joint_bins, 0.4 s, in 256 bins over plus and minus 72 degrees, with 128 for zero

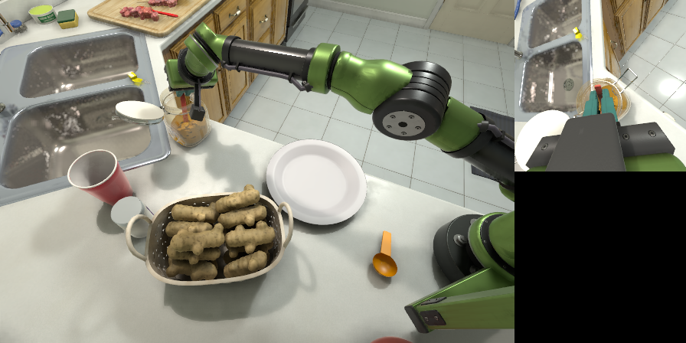R joints -47 65 -12 33 -20 51 34, 568 473 145, 61 26 -75, 10 -96 -25, 10. Camera 46 476 533, 51 -19 -84, -35 -94 0

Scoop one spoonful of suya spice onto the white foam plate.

136 124 133 128 137 135 135 0
